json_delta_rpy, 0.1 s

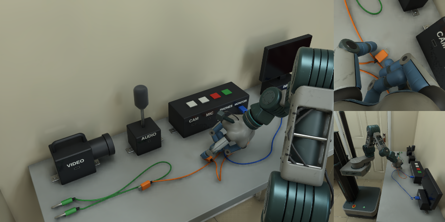R 558 58 31, 38 50 -78, 52 -81 -27, 28, tips 0 -49 158, -16 0 129, 0 -2 148, 22 0 97. Base. Camera -98 526 785, 72 -34 -60, -44 -90 -2

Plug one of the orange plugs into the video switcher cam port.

{"arm": {"position": {"x": -1.0, "y": -0.3, "z": -6.5}, "rotation": {"roll": 0.0, "pitch": -0.1, "yaw": 0.1}, "grip": 0.16}}
